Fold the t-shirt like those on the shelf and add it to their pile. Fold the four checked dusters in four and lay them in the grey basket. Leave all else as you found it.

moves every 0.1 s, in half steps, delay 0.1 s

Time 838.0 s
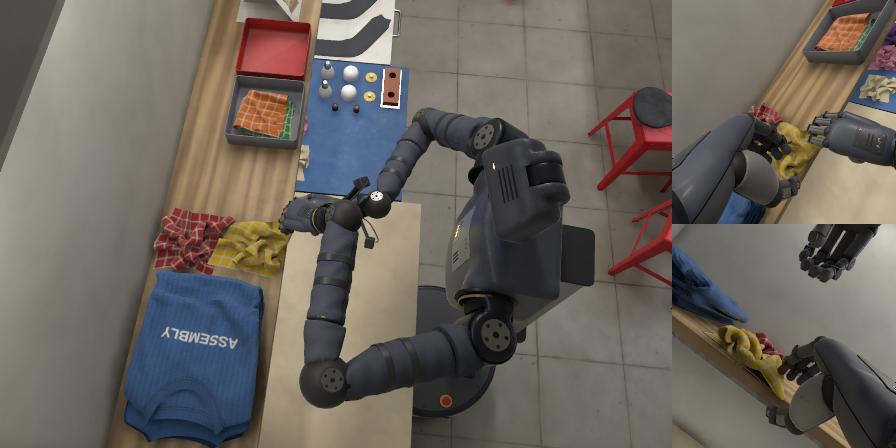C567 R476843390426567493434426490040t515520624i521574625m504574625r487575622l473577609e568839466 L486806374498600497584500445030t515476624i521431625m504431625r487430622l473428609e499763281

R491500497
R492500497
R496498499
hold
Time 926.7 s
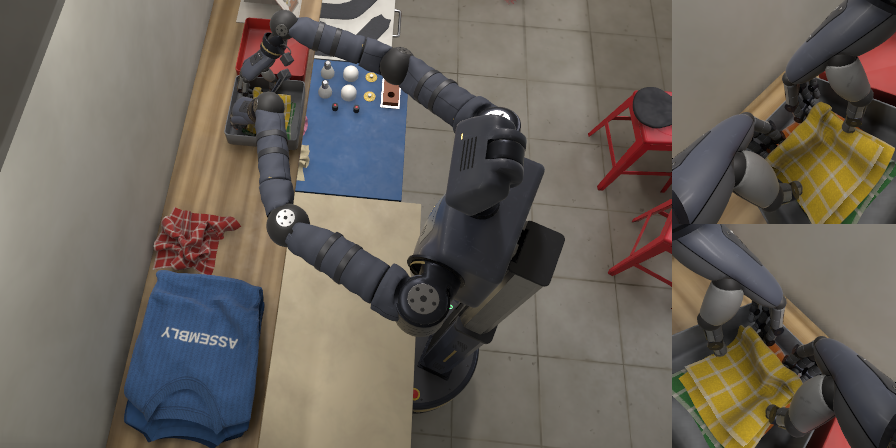C567 R450834485511598482404506472044t515518624i521577625m504576625r487574622l472577609e543798483 L448834465514598516588495453044t515482624i521423625m504424625r487426621l472424610e477786365

hold
hold
hold
R500500500499500502500 L500500500502500501500
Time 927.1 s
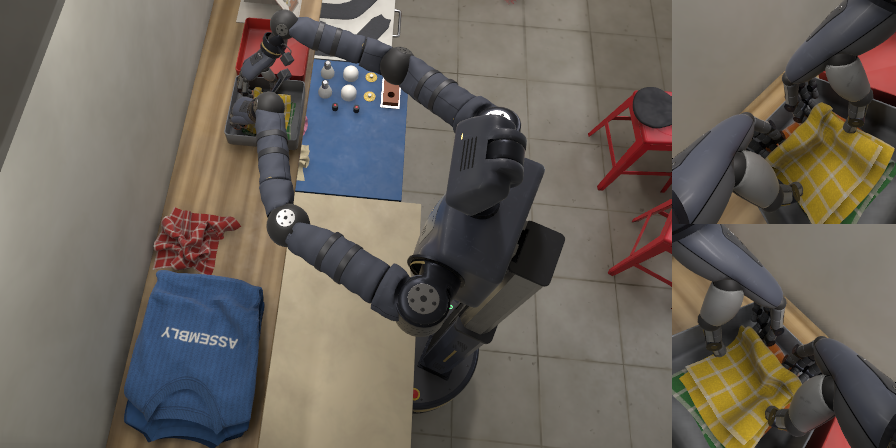C567 R450834485511598482404506472045t515517624i521577625m504577625r487577621l473578609e543798483 L448834465514598516588495453045t515483624i521423625m504424625r488423622l472421609e477786365

R498500499499500504500 L498498499503500503500
R498498499497500508500 L498498499504500506500
R498496499497500509500 L498498499505500510500e493494489
R499498502498500512500 L498498499504500512500
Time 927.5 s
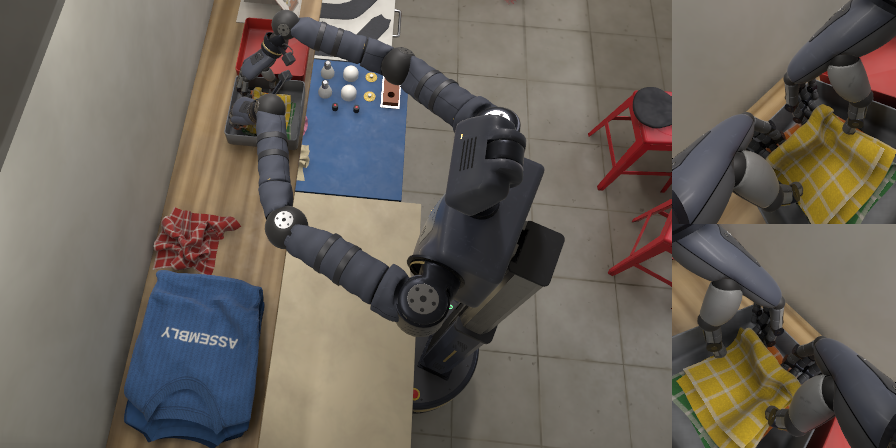C567 R450833485507598480404501472045t515517624i521577625m504577625r487577621l473578609e544799484 L447833465511598518588499453045t515483624i521423625m504424625r488423622l472421609e476786364

R497498501497500516500 L496496499506500513500
R497496501494500517500 L496496499508498513500
R496496501494500517500 L496496499507498515500
R496496501494500517500 L494496498507500515500
